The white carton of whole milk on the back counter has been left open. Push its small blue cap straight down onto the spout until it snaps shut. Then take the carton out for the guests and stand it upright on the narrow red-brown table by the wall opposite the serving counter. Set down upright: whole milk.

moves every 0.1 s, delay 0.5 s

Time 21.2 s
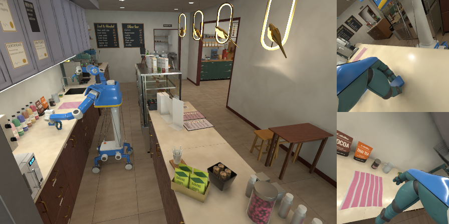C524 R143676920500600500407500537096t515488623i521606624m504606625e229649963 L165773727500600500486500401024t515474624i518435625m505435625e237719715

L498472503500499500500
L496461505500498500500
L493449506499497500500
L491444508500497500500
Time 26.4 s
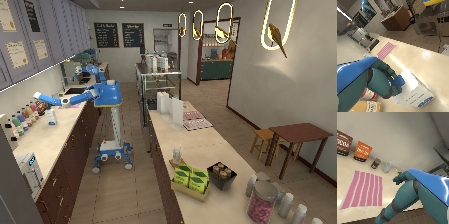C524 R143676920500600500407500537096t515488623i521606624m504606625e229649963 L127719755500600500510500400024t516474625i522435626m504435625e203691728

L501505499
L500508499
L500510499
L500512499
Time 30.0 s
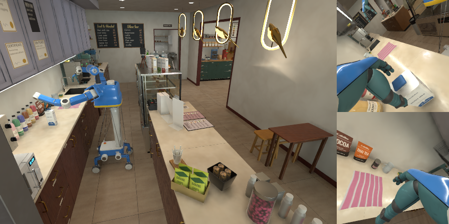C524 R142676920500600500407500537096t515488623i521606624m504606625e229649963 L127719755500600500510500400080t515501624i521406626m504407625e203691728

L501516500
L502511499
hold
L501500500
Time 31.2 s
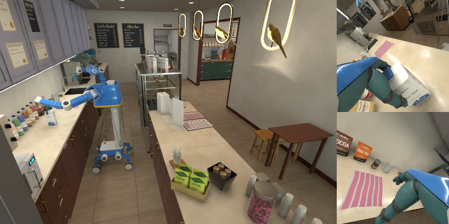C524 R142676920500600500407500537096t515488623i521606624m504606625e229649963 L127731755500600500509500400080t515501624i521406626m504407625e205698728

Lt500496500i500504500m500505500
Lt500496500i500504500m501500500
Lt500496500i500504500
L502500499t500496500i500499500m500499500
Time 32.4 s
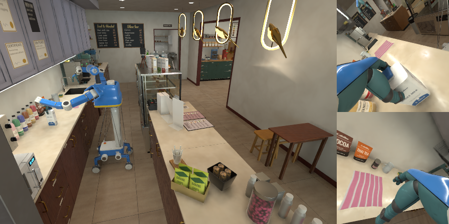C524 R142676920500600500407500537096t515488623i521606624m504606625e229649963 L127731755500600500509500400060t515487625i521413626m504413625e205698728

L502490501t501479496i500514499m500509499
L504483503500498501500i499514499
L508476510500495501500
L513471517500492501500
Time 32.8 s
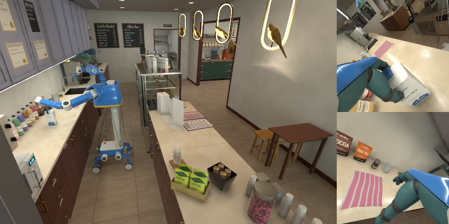C524 R142676920500600500407500537096t515488623i521606624m504606625e229649963 L127731755500600500509500400056t515485625i521415626m504415625e205698728

L519468526500489500500
L523469533501485500500e516498485
L526473538501482500500
L527477540501481500500
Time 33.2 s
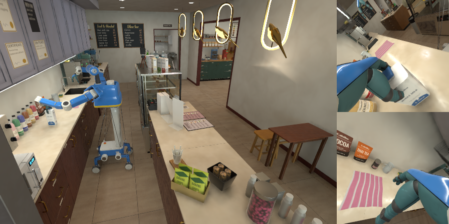C524 R142677920500600500407500537096t515488623i521606624m504606625e229649963 L128728756500600499512499401055t515485625i521415626m504415625e207697726

L527477542501480500500
L528477542500480500500
L528477542500481500500
L527477540501481500500
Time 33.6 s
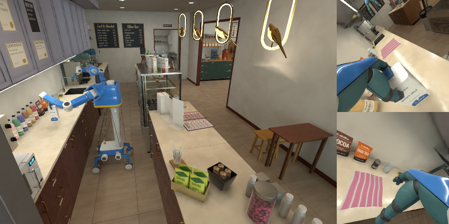C524 R142676920500600500407500537096t515488623i521606624m504606625e229649963 L137717770500600499535499406055t515485625i521416626m504415626e213697720

L524479537501482501500
L521482531501485500500
L517486523501489500500
L511488515501492500500
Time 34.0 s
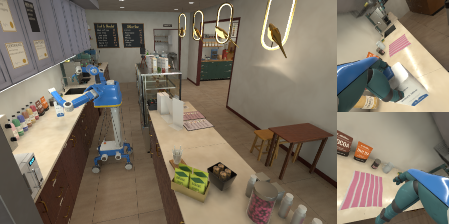C524 R142676920500600500407500537096t515488623i521606624m504606625e229649963 L146711785500600499557499418055t515485625i521416626m504415626e216695718

L507492507
L504494502
hold
hold
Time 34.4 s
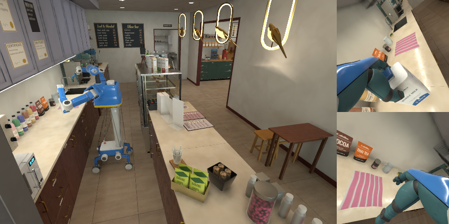C524 R142677920500600500407500537096t515488623i521606624m504606625e229649963 L154705799500600500573500432055t515485625i521415626m504415626e213692719

B500499500
B500496500
L503495500500499500500 B500492500
B500487501
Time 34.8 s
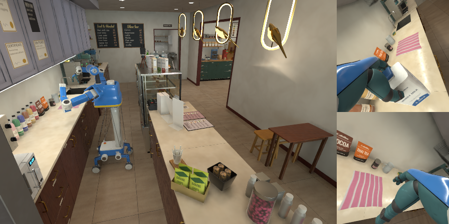C524 R142677920500600500407500537096t515488623i521606624m504606625e229649963 L155704801500600500575500434055t515485625i521416626m504415626e212691720

B500482501
B499478501
L501494506 B499474501
Lt500479496i500514499m501508498 B499470501
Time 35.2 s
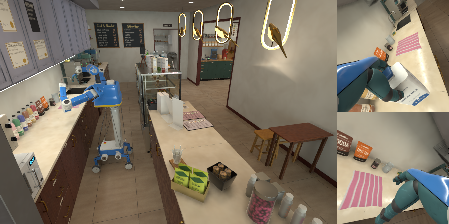C524 R142676921500600500407500537096t515488623i521606624m504606625e229649965 L155704802500600500576500435055t515485625i521416626m504415626e211691722

B500466502
B499461502
B499457502
B499454502
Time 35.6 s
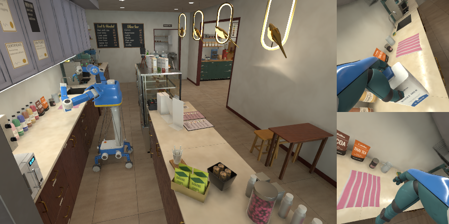C524 R141676929500600500407500536096t515488623i521606624m504606625e227649973 L154704810500600500576500435055t515485625i521416626m504415626e210691730

B499451502
B499448502
B499444502
B499440503
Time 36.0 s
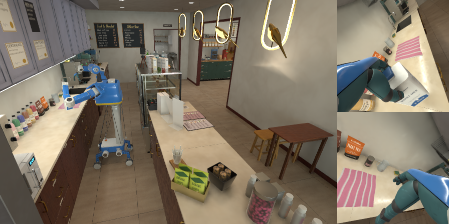C524 R138676944500600500407500536096t515488623i521606624m504606625e224649989 L152704825500600500577500436055t515485625i521416626m504415625e209691746

B499438503
B499436503
B499433503
B499430503
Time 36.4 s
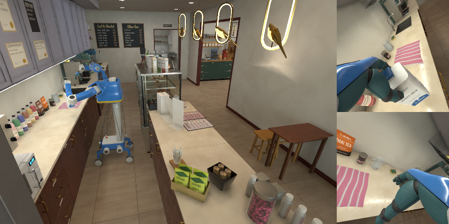C524 R134676968500600500406500535096t515488623i521606624m504606625e220649999 L149704849500600500577500436055t514485625i521416626m504415625e206691767

B499429503
B498428503
B498426503
B499424504
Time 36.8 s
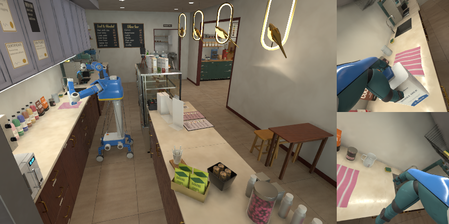C524 R128676994500600500406500534096t515488623i521606624m504606625e215649999 L144704875500600500578500437055t514485625i521416626m504415625e203691794

B499423504
B499422503
B499423503
B499422504
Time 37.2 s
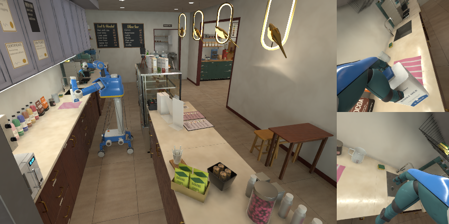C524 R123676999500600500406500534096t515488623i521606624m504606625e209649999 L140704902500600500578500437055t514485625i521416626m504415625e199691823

B498422504
B498423503
Lt502479496 B498422503
B499424503
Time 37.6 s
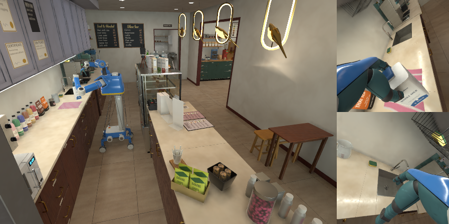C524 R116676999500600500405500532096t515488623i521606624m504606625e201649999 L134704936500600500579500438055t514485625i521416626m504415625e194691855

B499426503
B499427503
B499429504
B499430504
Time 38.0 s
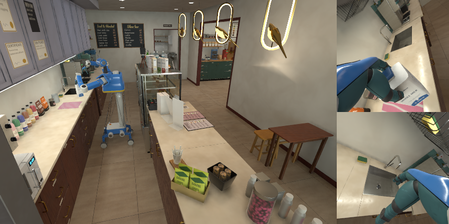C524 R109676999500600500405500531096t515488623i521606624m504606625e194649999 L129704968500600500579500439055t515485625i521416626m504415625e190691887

B499432503
B498435502
B498437503
B499441503
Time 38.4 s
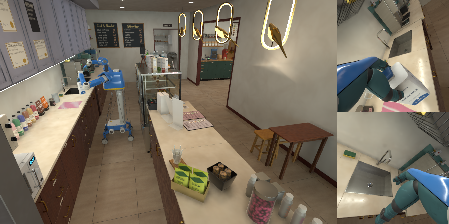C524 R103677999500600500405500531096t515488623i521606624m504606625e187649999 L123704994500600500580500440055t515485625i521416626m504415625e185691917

B499443502
B499446502
B499449502
B500453502
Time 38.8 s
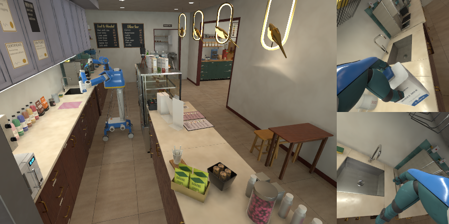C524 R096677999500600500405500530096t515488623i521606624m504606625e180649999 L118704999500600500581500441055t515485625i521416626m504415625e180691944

B499457502
B499461502
B499465502
B500468502
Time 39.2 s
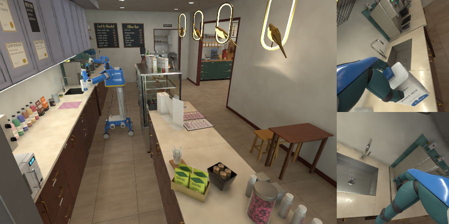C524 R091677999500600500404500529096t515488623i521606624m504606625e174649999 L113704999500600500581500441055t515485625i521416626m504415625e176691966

B500473501
B499477501
B499482501
B500486501
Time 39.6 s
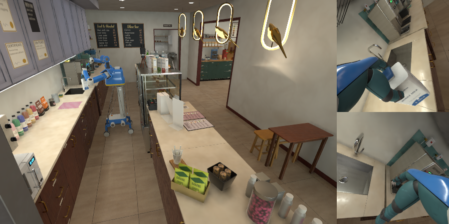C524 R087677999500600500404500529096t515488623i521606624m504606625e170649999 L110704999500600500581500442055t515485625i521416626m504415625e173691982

B500491500
B500495500
hold
hold
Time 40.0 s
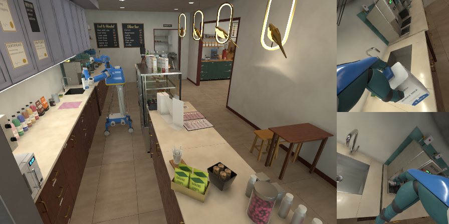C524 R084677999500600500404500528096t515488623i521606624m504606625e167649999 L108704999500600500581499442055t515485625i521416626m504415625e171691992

hold
hold
hold
hold
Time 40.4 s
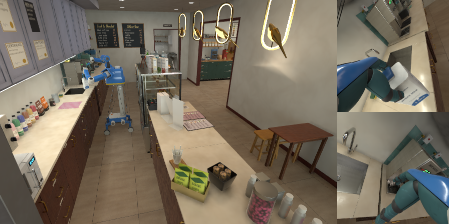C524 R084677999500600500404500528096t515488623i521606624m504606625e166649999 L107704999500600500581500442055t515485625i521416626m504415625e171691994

B500499499
B500496497
B500492493
L502495501 B500487489
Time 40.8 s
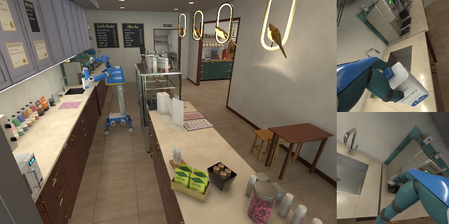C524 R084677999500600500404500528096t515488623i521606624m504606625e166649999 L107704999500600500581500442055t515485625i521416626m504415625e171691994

B499482485
B499478482
B499474478
B499470474
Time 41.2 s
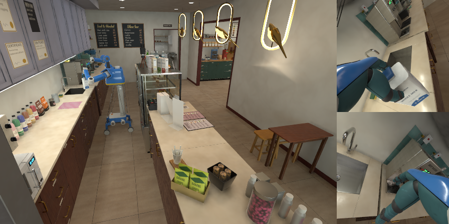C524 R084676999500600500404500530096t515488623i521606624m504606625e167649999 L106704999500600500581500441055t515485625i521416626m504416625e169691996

B498465471
B498462468
B498458464
B498455461
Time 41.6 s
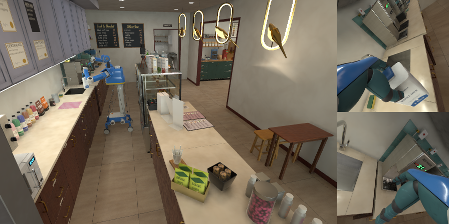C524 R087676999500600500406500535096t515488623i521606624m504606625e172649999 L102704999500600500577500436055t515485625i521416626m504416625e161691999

B497450457
B497446454
B497443452
B496442450
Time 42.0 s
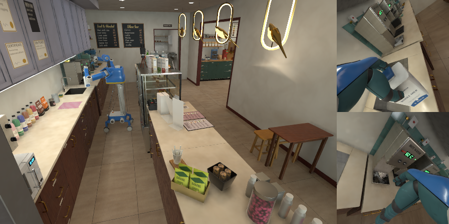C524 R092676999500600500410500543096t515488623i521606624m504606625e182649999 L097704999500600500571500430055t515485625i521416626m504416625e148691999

B495438446
B495435445
B496433443
B495431441
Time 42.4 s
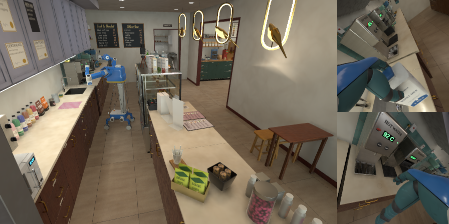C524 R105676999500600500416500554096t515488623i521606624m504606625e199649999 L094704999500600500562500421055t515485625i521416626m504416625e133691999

B495429439
B495427438
B495425436
B494425436
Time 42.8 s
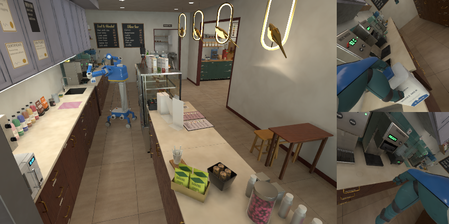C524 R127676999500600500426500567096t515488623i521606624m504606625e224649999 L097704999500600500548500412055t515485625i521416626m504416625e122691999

B494424435
B494424435
B494424434
B494423434
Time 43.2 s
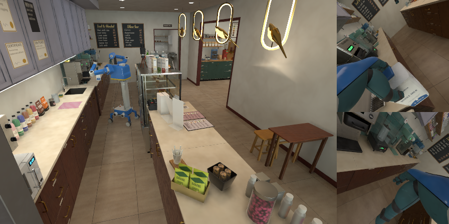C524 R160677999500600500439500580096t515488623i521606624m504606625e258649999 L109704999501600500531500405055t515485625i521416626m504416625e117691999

B494422434
B494422434
B493423434
B494425435
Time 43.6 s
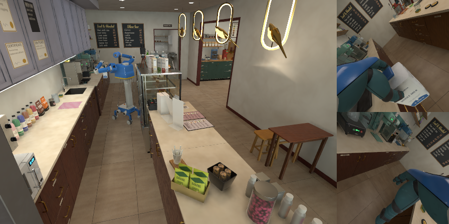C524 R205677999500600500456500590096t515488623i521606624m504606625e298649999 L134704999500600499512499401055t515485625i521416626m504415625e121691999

B494426436
B495427438
B495429439
B495430440
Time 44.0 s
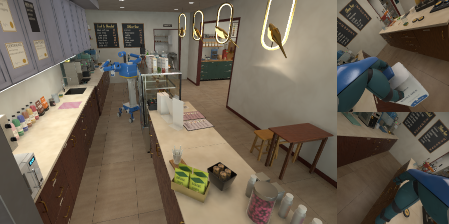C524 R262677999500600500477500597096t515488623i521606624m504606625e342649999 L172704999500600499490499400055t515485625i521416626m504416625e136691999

B495432442
B495434444
B496437446
B496441449
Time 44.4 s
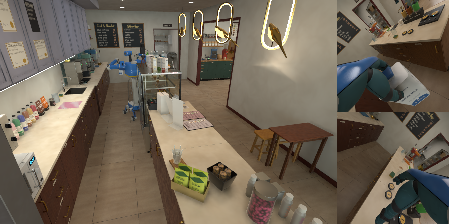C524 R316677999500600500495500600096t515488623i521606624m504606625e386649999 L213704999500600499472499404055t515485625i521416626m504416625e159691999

B496444452
R496496495 B496446454
B497450457
B498454460
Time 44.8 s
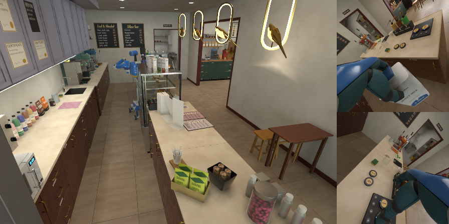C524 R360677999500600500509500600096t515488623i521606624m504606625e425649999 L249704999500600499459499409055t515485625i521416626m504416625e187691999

B498457463
B498460467
B498464470
B499469473
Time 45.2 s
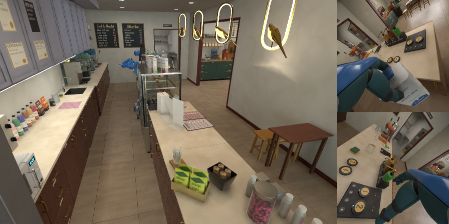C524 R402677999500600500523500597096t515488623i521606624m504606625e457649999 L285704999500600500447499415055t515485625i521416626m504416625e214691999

B499473477
B499477480
B499482484
B500487488
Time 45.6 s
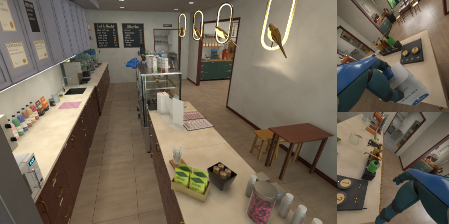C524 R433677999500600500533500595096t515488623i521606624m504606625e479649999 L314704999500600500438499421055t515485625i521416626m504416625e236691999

B500490492
B500494496
hold
hold
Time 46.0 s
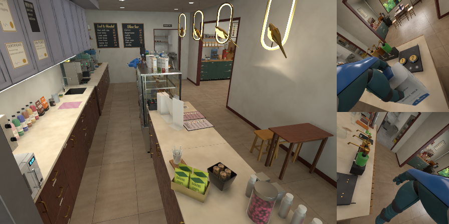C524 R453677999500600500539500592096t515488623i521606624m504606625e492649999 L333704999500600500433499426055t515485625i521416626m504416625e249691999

hold
hold
hold
hold
